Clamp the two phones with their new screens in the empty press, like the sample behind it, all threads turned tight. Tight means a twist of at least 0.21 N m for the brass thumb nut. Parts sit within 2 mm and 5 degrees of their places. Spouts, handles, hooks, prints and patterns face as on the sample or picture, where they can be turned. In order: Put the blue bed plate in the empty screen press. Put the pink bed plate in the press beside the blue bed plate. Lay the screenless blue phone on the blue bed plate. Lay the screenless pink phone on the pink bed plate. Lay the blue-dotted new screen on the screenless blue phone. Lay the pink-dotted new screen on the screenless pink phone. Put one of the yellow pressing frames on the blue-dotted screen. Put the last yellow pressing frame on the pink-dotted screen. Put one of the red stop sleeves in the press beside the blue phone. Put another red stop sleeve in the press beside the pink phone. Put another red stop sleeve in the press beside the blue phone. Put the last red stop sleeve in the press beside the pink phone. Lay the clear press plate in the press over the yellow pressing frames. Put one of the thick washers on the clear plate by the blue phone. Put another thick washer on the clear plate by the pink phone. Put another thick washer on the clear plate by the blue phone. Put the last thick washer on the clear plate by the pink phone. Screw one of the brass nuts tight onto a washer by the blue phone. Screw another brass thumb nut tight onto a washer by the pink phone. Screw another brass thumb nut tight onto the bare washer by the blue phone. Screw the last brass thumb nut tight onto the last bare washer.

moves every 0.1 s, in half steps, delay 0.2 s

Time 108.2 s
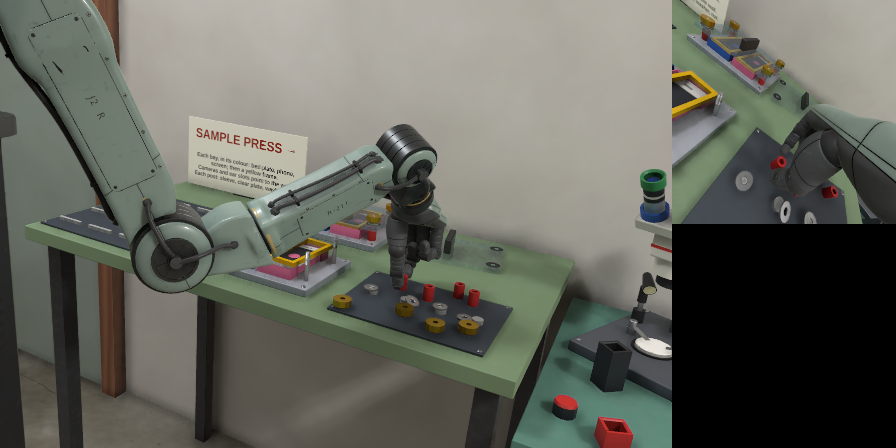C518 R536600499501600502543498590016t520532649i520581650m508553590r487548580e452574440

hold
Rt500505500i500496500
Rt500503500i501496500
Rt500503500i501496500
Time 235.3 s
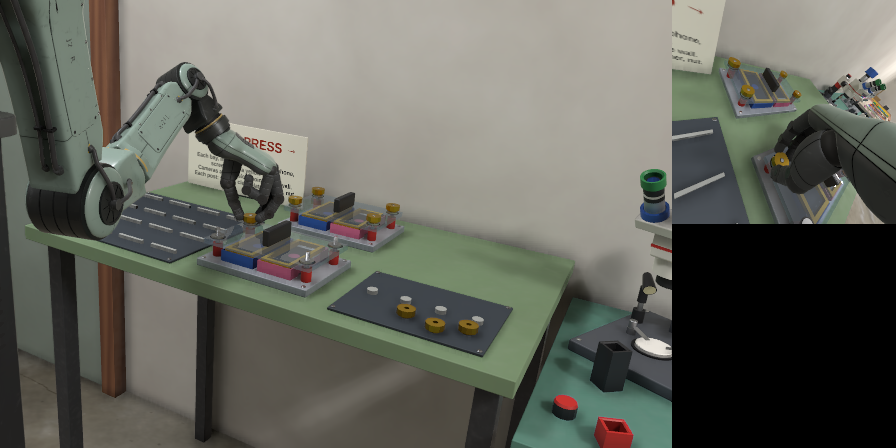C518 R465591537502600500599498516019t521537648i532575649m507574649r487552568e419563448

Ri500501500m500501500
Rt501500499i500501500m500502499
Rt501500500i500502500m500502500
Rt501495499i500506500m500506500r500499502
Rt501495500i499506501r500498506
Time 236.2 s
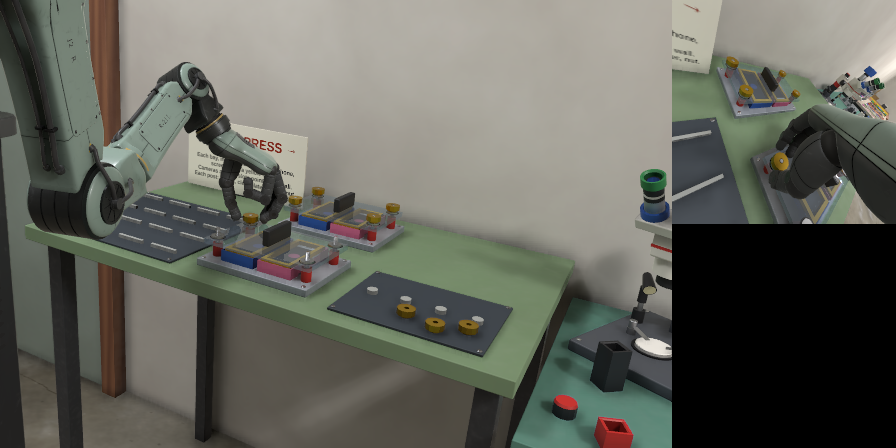C518 R466591537502600500599498515035t520529648i531583650m508582650r487549574e420563448

R505458493500498500500r500500502
R514456484500494500500
R533468470500490500500t500497500i500503500m500503500r500500501
R549486454500484500500
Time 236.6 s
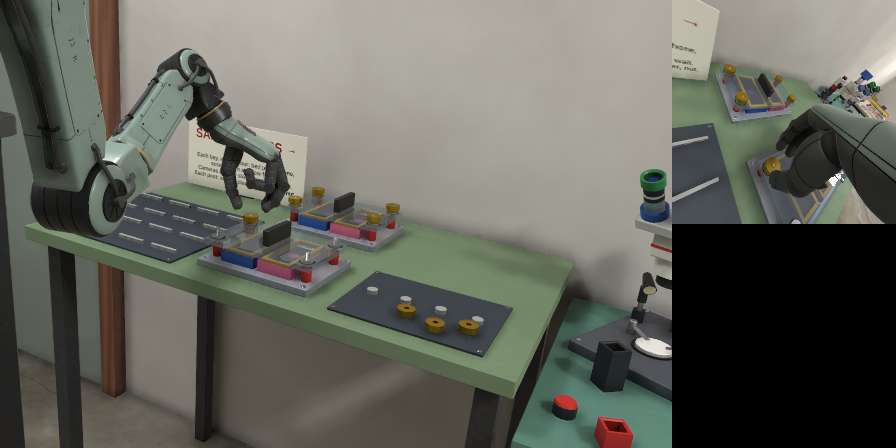C518 R467584536502600500599498517034t520529649i531582650m508583650r487549579e420562450

R564496439500478500500
R573498430500476500500
R573500430500476500500
R569502432500476500500
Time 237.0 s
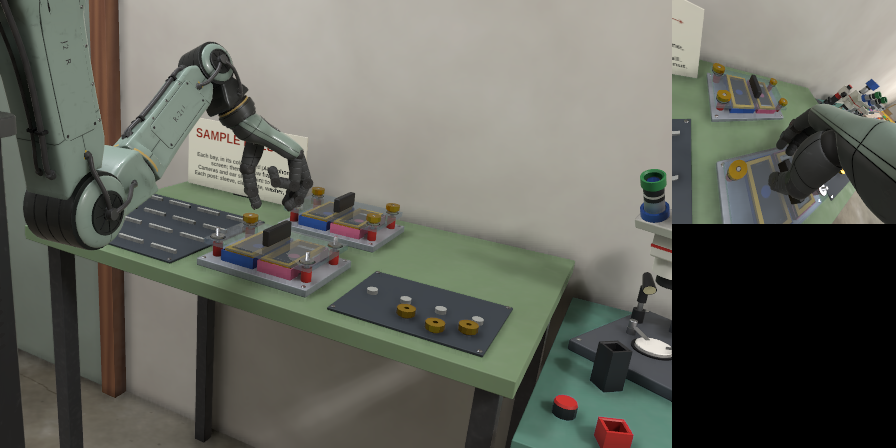C518 R479581525501600500595499530039t519527649i531585650m508585650r487549580e421564442

R567502434500476498500
R567504434500476498500
R567508434500476498500
R569512434500476498500
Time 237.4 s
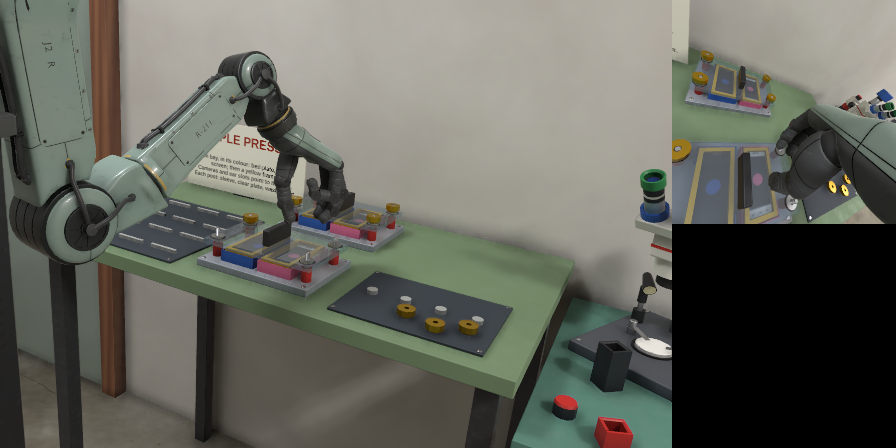C518 R495581510501600501588499548040t519527649i531585650m508585650r487549580e421565434

R569514434500476498500
R571516434500476498500
R571522432498476500500
R573526430498474500500
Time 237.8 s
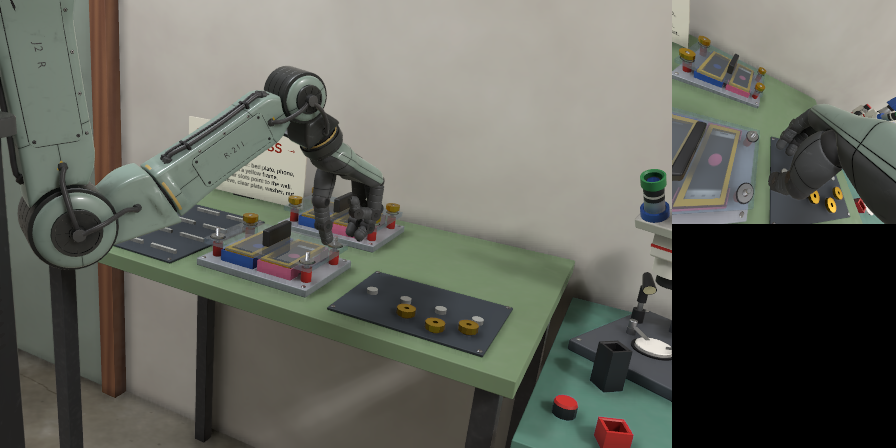C518 R510584495501600501577498564040t520527649i531585650m508585650r487549580e423565431

R571528432500474498500
R567526436500476498500
R558524443498480498500
R538522462498486500500
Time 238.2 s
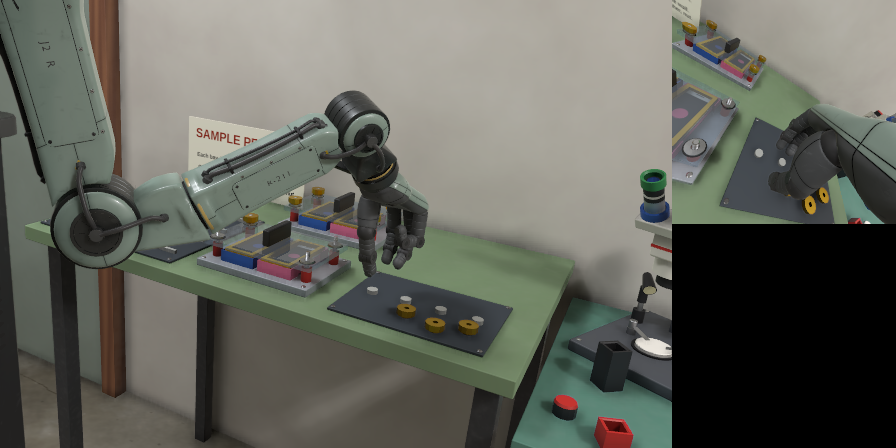C518 R527590480501600502563498578040t520527649i531585650m508585650r487549580e432564431

R518518482500492500500
R507510493
R504504496
hold
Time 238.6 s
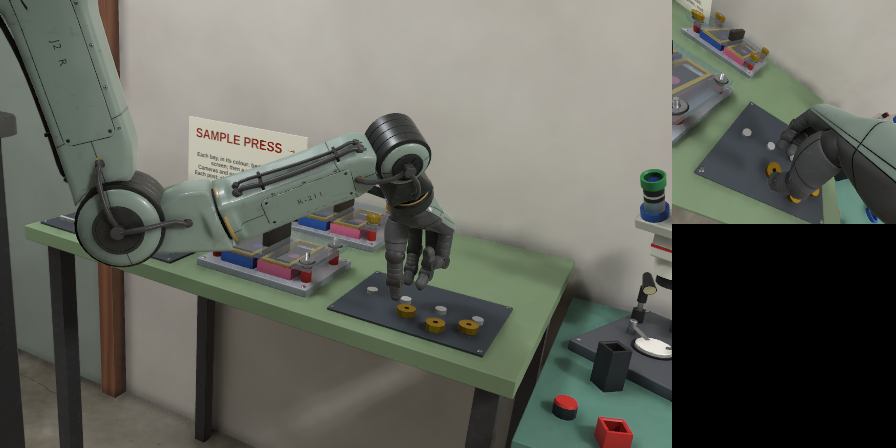C518 R534594473500600502555498584040t519527649i531585650m508585650r487549580e441562430

R500500500
hold
hold
hold
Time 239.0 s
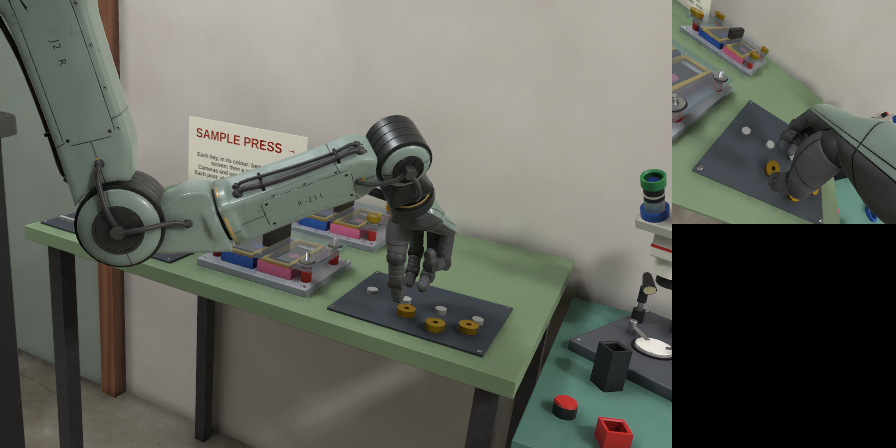C518 R535594473501600501555498584040t520527649i531585650m508585650r487549580e441562430

R502512498
R502524496
R502528496
R502528498
R500524498
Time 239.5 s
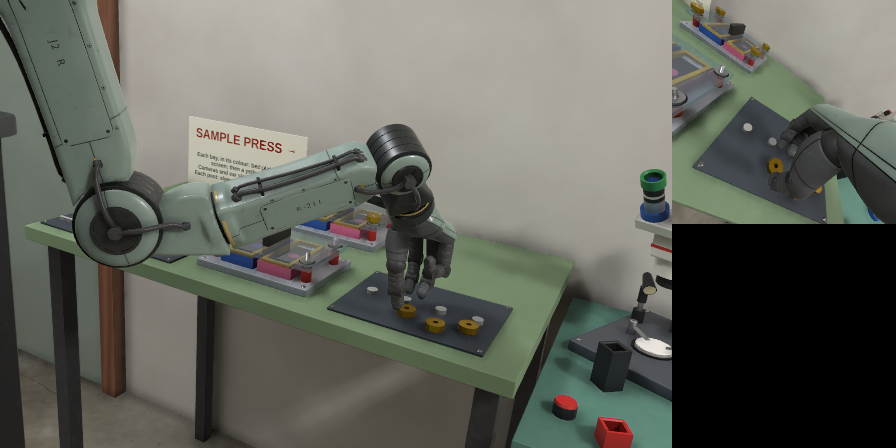C518 R535598472501600501555498584040t520527649i531585650m508585650r487549580e440562430

R500516500
hold
hold
Rt500503500i500496500m500498500
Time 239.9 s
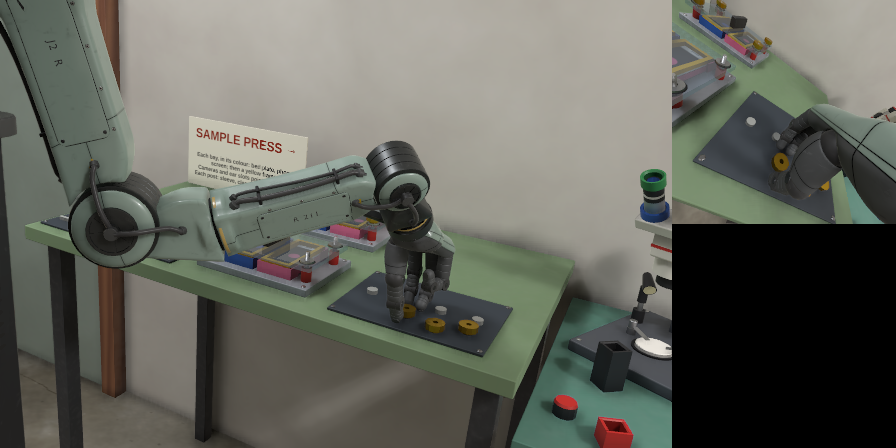C518 R535602472501600501555498584040t520527649i531585650m508585650r487549580e439562430

R500500500t500506500i500493500m500495500
Rm500495500
Rt500505500i500493499m500495500
Rt500504500i500493500m500495500
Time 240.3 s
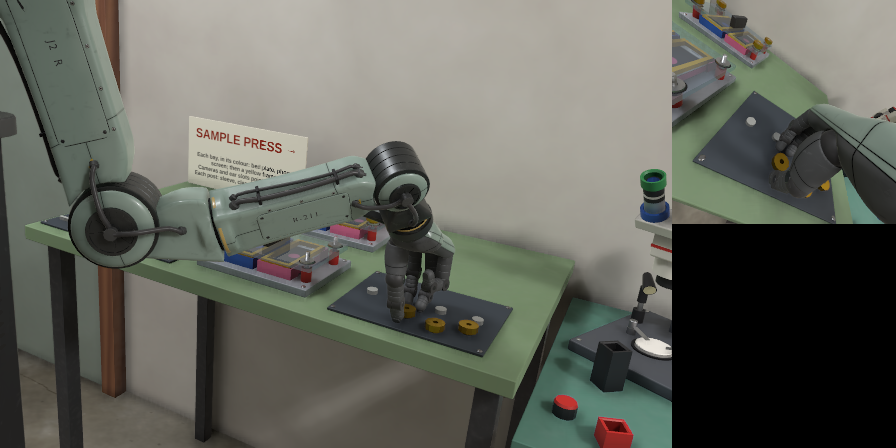C518 R535602472501600501555498584032t520530649i531581651m508582650r487549580e439562430

Rt500504500i500494500m500495500
Rt500499500i500499500m500495500
Rm500495500
Rt500504499i499496499m500499499
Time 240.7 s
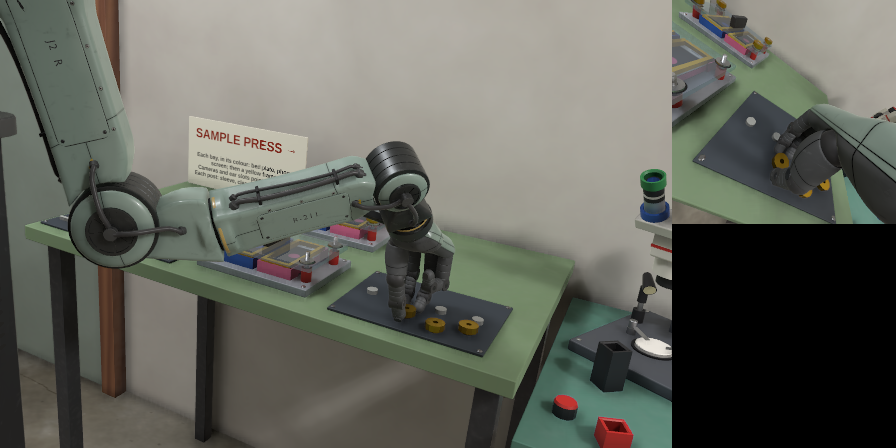C518 R535602472501600501555498584023t519533649i531574651m508577650r487549580e439562430

Rt501510498i499493499m500498499r500500498
Rr500500496
Rt501511498m500497499
Ri499494498m500496498r500500496
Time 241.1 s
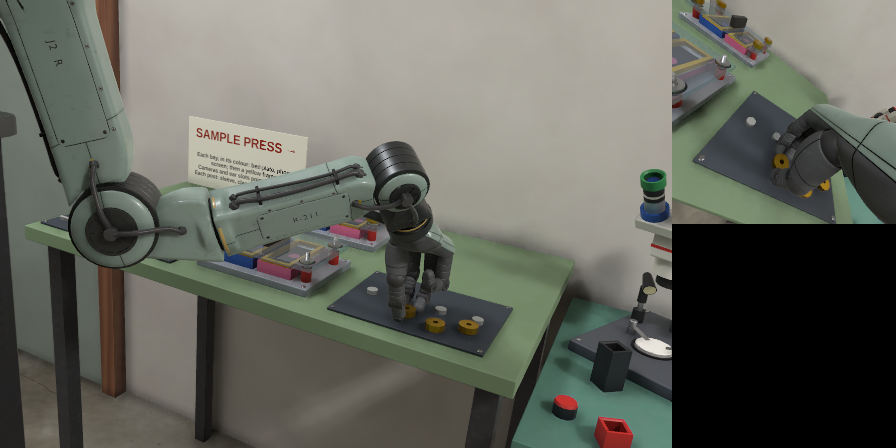C518 R535602472501600501555498584022t519533649i531573650m508575650r487549579e439562430

Rr500500497
Rr500500497
R500498500t502511497r500501497
R500486500r500501497
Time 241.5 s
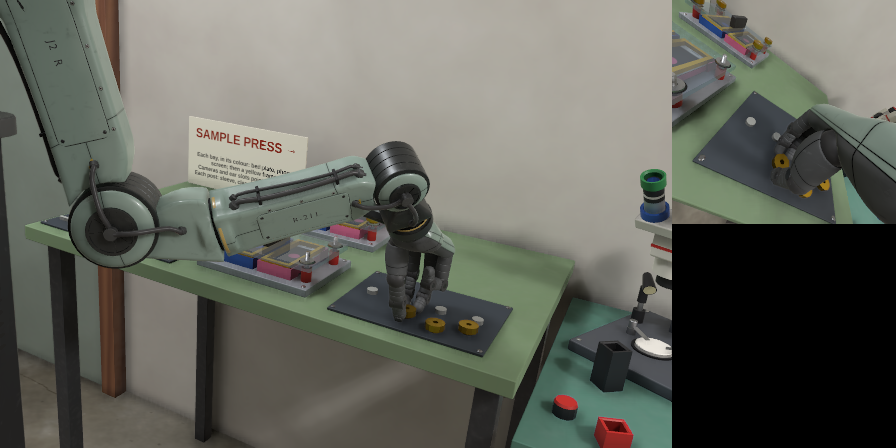C518 R535602472501600501555498584021t519534649i531572650m508575650r487549574e439562430

R500472500t502512497r500501497
R496464502500498500500i499494498r500501497
R490462505500494500500t502512497i499493498m500495498r500501497
R481466510500488500500t502513497
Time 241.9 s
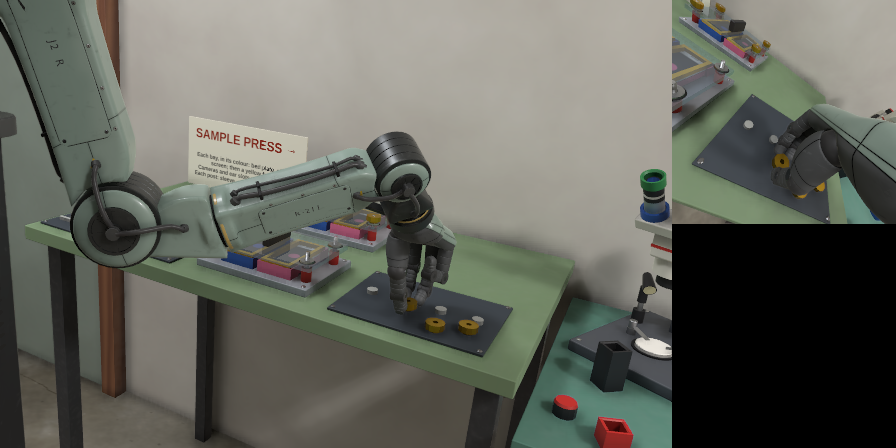C518 R535598472501600501555498584021t519534649i531573650m508575650r487550570e440562430

R470470517500482500500r500501499
R456474525498474500500
R445478530498468500500
R441480533500466502500
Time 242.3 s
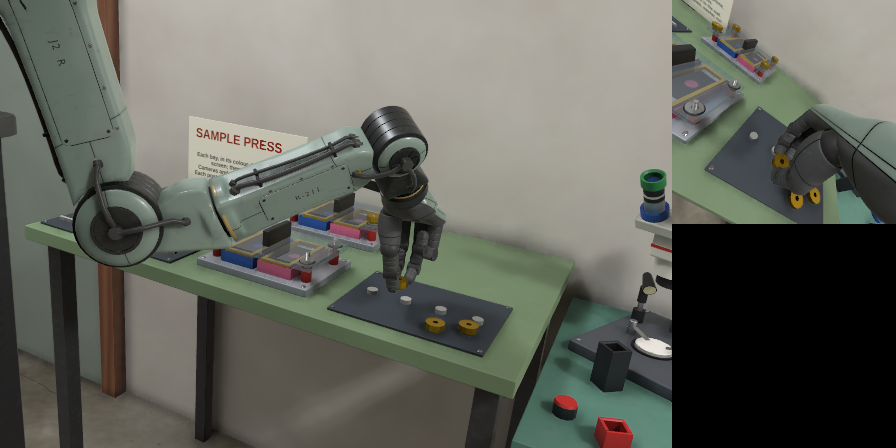C518 R528590476502600501542498591021t519534649i531573650m509576650r487551568e440562431

R441480533500466502500
R441482533500464502500
R441484533500464502500
R441486533500464502500
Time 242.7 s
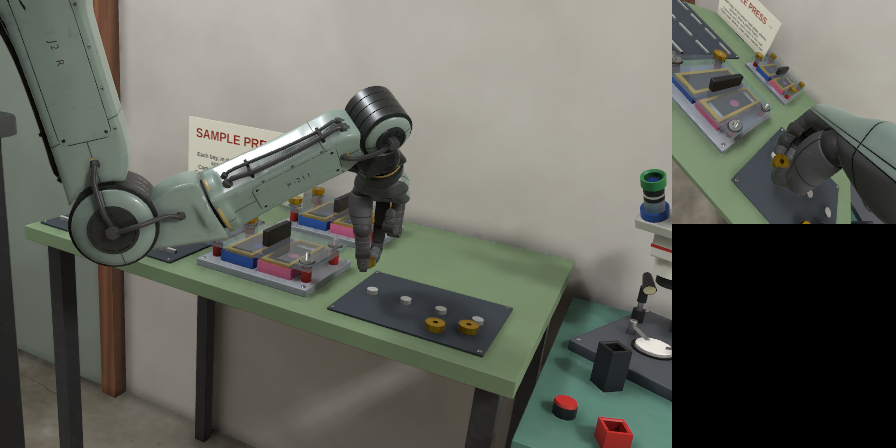C518 R517586482501600501520499598021t519535649i531573650m509576650r487551568e438563432

R441490533500466502500
R441496535502466502500
R443500532502468502500
R460506522500478502500t503513497i498492497
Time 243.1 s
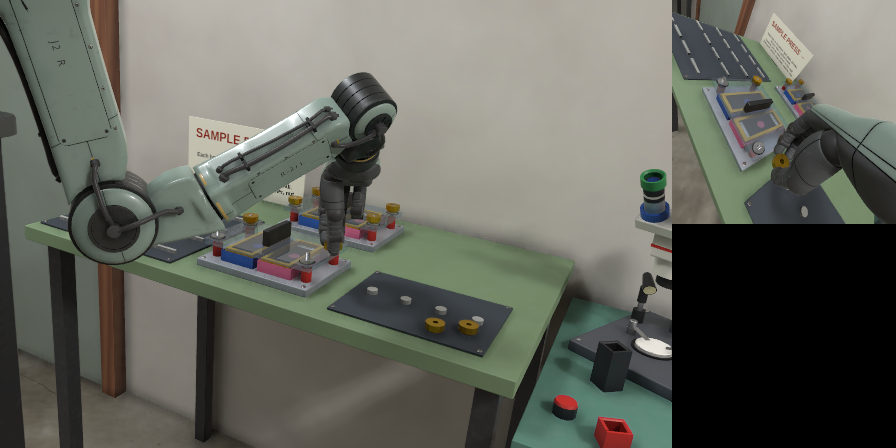C518 R502584490501600501490499599021t519535649i531573650m509576650r487551568e436563433

R479512510500488502500
R490510505500494502500
R496504502
hold
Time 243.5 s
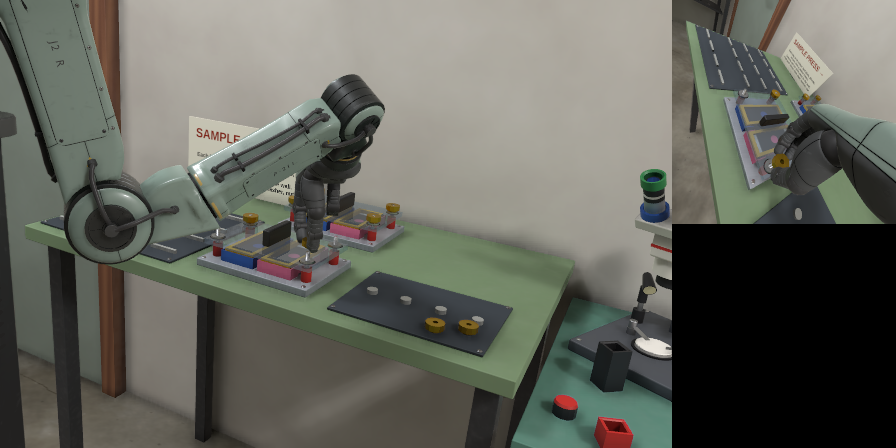C518 R495585493500600501479499598021t519534649i531573650m509575650r487551568e435563434

hold
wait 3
R498502500
R498506500
R498510500
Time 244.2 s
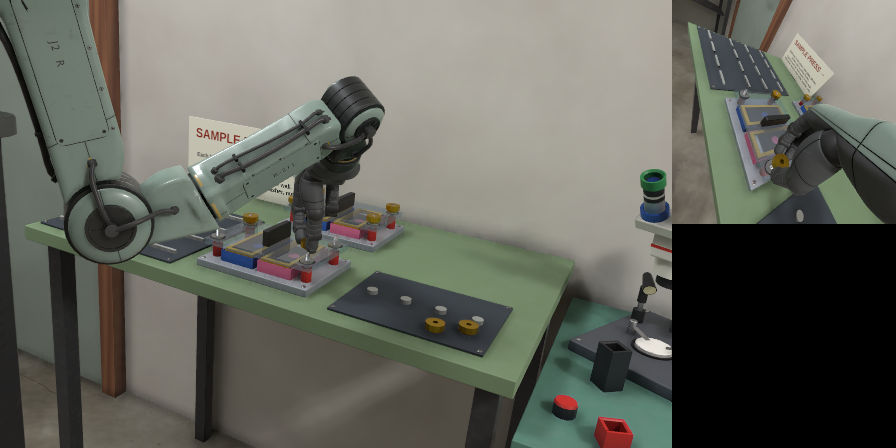C518 R495586493500600501478499598021t519534649i531573650m509575650r487551568e434563434

R498514500
R500514500
R500514500500506500500
R500508500500538500500
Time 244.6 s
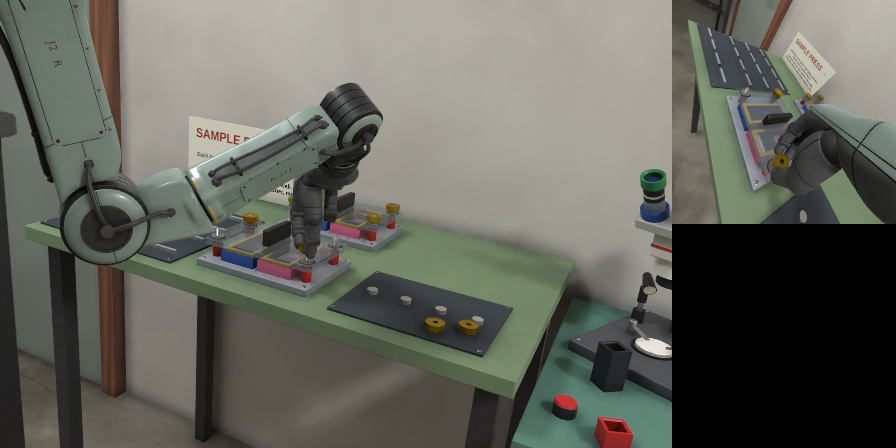C518 R495588493500600501478499598021t519534649i531573650m509575650r487551568e433563434

R498502500500570498500
R498500500500580498500
R500500500500576498500
R500502500500572498500
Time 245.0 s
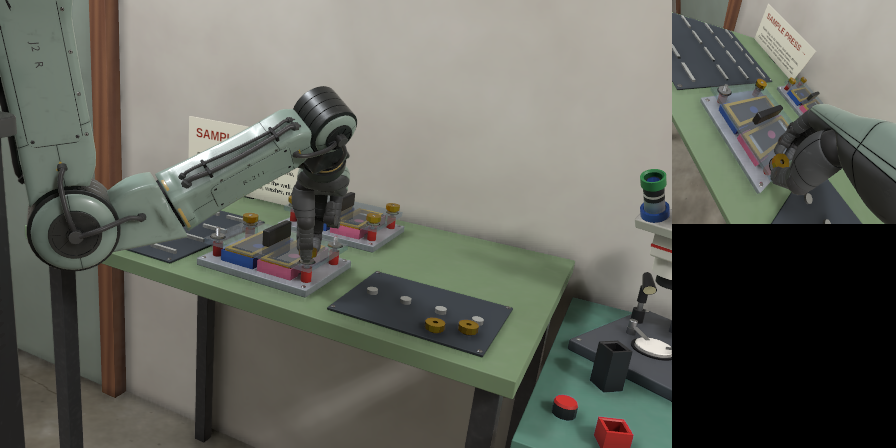C518 R495590494500600501514499599020t519535649i531573650m509575650r487551568e425565430

R500500500502568498500
R500500500502564498500
R500502500500558500500
R500500500500536500500
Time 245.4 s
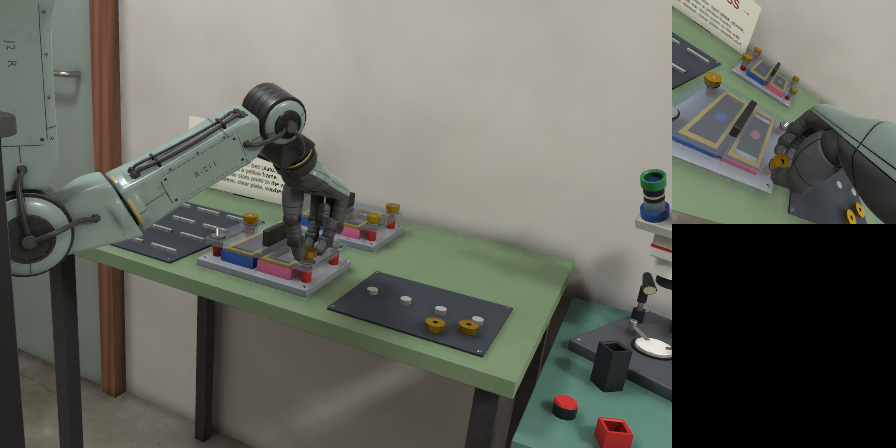C518 R495590494501600501563499577020t519535649i531573650m509576650r487551568e413565425

R500500500500514498500
hold
hold
R504502502t503510498i499494499m499496499
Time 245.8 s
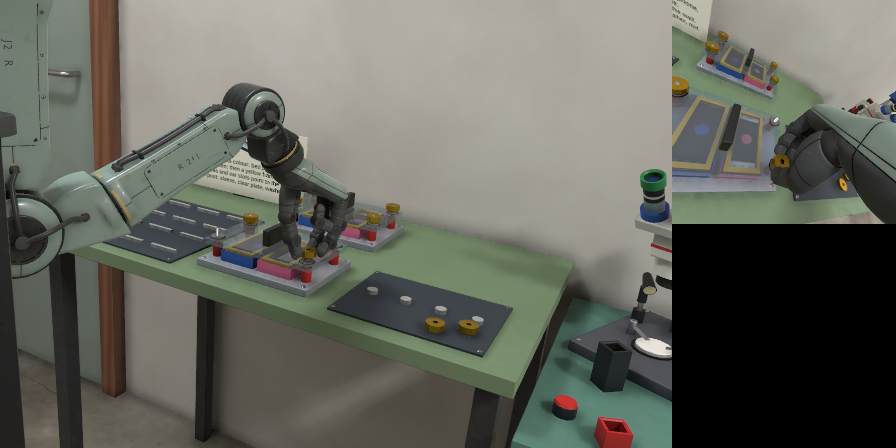C518 R495590494502600501579498561020t519535649i531573650m509576650r487551568e410565422

R506504501t501504499i500498499m500498499
R506504501t500501500i500501500m500501500
R504504504500498500500t499500500
R500504522500496500500i500502500m500502500
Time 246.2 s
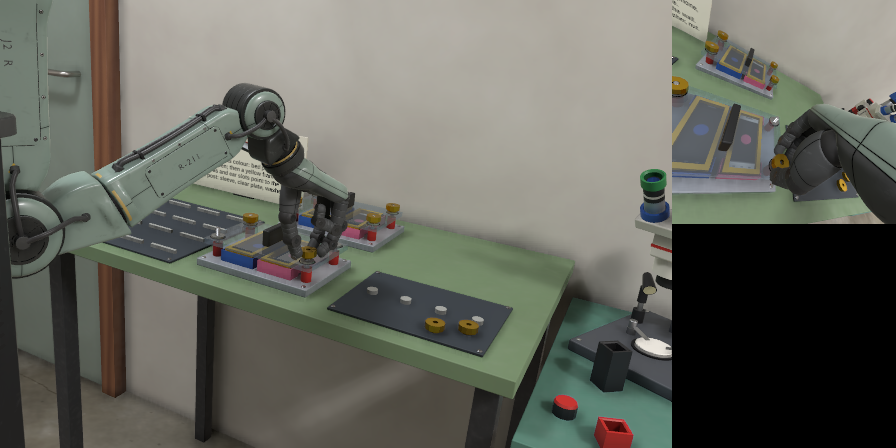C518 R495590494502600501579498561022t520533649i531572650m508575649r487551568e410565422

R500504540500494500500t500501499i500502500m500502500
R513500545500492500500t501501499i500504500m500504500
R530498537502490500500
R544498517502490500500
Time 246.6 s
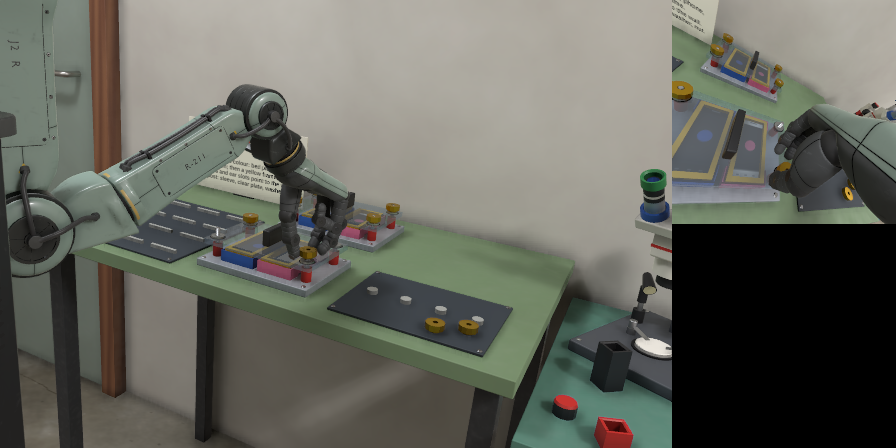C518 R495591499501600501577499564030t519527650i531574650m508577649r487551568e413565424

R548500493500492500500t497505498i500501500
R535500468500492500500
R515500454500490500500t492499499
R489502455500490498500t493495501
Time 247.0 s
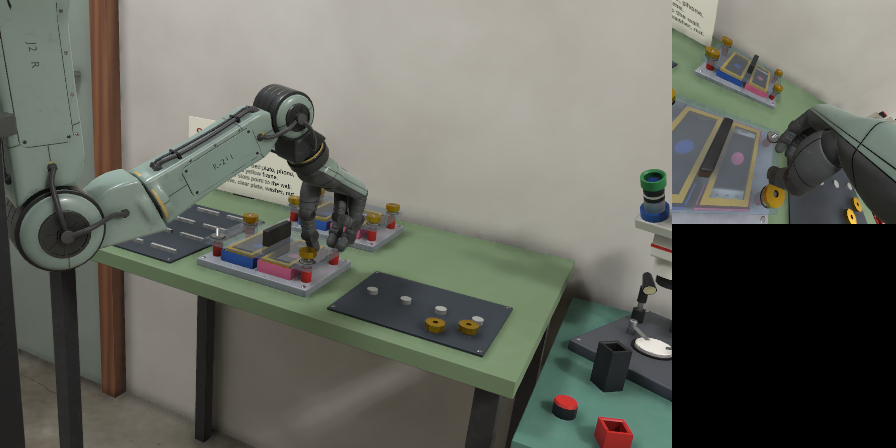C518 R504590502501600501573499568025t524534647i531577650m508580649r487551568e420565429

R468502465500492498500t495492502
R454502485500492500500t498491502
R454500507500490500500t500494501
R467500528500490500500t503497501
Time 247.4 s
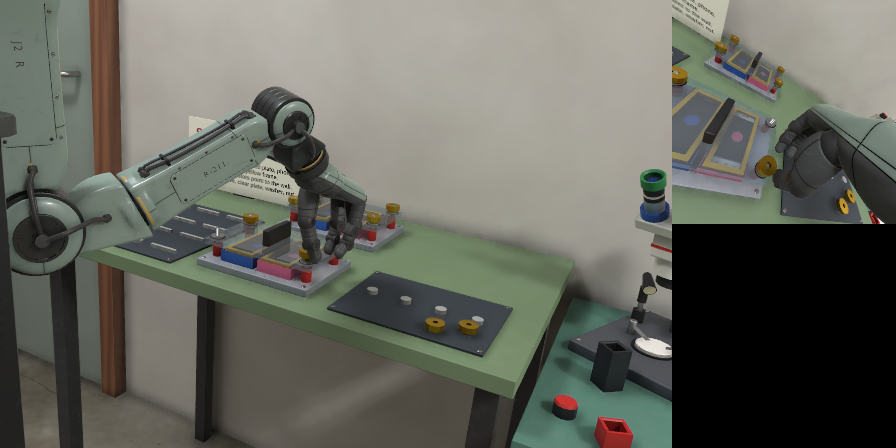C518 R501590493502600501569498573028t515531648i531577650m508580649r487551568e415565426

R482502540500492502500t504501500
R503500544500492502500t504503500
R522500540500492500500t503505500
R541498524502492500500t502507499
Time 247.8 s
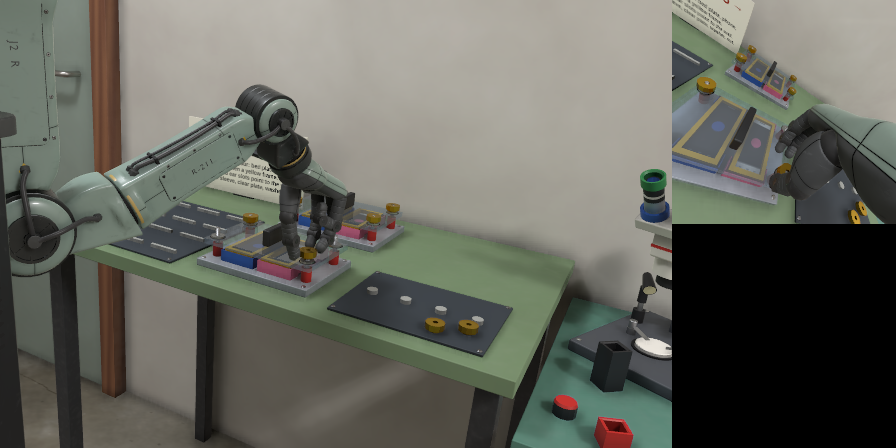C518 R494591499501600501563498577035t518525649i531577650m508580649r487551568e413565425

R548498501502492500500t499508499
R542500475500492500500t495506499
R525502455500492500500t493501500
R499502452500492500500t493496501
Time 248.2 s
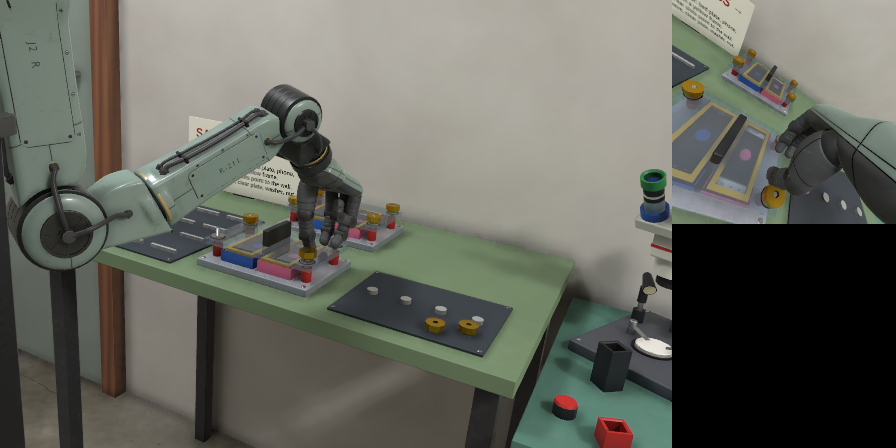C518 R502590503501600502559498581026t525534648i531577650m508580649r487551568e421565430

R475502458500490500500t495492501
R459502476500490500500t498490502
R453502495500492500500t501491501
R458502517498492500500t503493501
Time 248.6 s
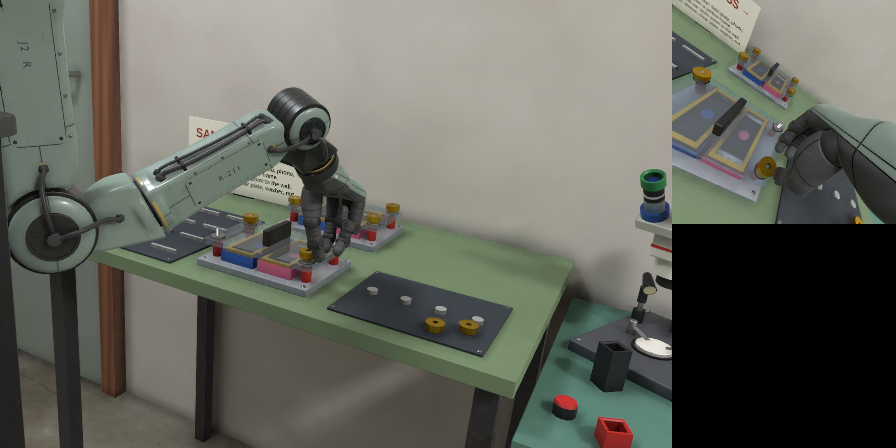C518 R501590495501600502553498585025t515535648i531577650m508580649r487551568e419565428

R472502535498492500500t505497501
R495500545500492500500t504500500
R517500542502492502500t503503500
R535500526502492502500t501505499
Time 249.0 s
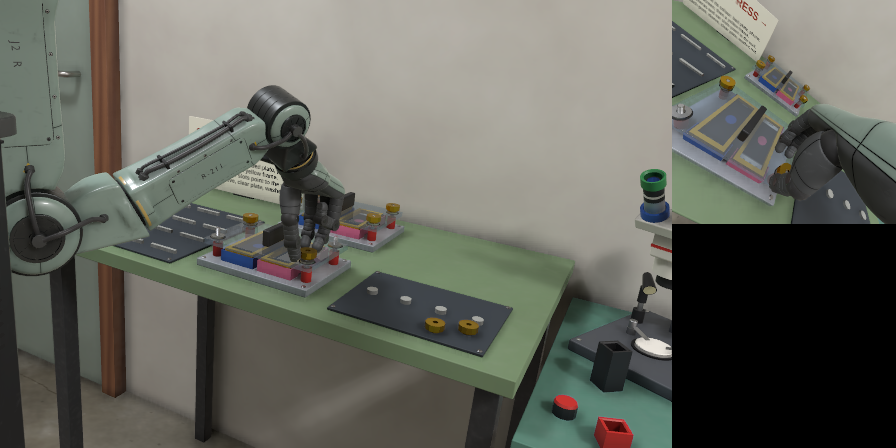C518 R493591501502600501547498588036t519523649i531577650m508580649r487551568e416565427

R545500509500492500500t499507499
R545500485500492498500t494507499
R536500462500492498500t491503500
R510502449500490500500t489497500
